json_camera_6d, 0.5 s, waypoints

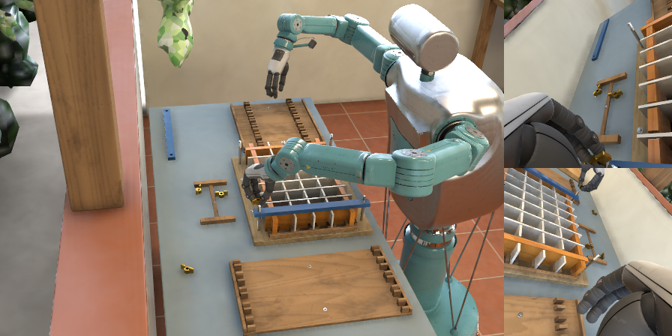R 83 -258 2090, -2 83 56, -50 48 -72, 37, tips 16 21 125, 23 73 126, 7 72 126. L 17 80 1659, -5 81 59, 77 40 -50, 7, tips 15 -34 125, 24 -55 125, 6 -57 126. Base. Camera 1933, 2 -83 -56
{"right": {"position": [0.083, -0.258, 2.090], "rotation": [0.865, 0.297, -0.404, -0.501, 0.479, -0.721], "gripper": 0.037, "thumb": [0.016, 0.021, 0.125], "index": [0.023, 0.073, 0.126], "middle": [0.007, 0.072, 0.126]}, "left": {"position": [0.017, 0.080, 1.659], "rotation": [0.639, -0.426, 0.640, 0.768, 0.404, -0.498], "gripper": 0.007, "thumb": [0.015, -0.034, 0.125], "index": [0.024, -0.055, 0.125], "middle": [0.006, -0.057, 0.126]}, "base": [0.000, 0.000, 0.000]}

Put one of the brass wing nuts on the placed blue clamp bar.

{"right": {"position": [0.083, -0.257, 2.090], "rotation": [0.865, 0.297, -0.404, -0.501, 0.479, -0.721], "gripper": 0.036, "thumb": [0.016, 0.021, 0.125], "index": [0.023, 0.073, 0.126], "middle": [0.007, 0.073, 0.125]}, "left": {"position": [0.022, 0.085, 1.668], "rotation": [0.643, -0.444, 0.624, 0.766, 0.390, -0.511], "gripper": 0.000, "thumb": [0.017, -0.053, 0.118], "index": [0.022, -0.048, 0.122], "middle": [0.006, -0.048, 0.122]}, "base": [0.000, 0.000, 0.000]}
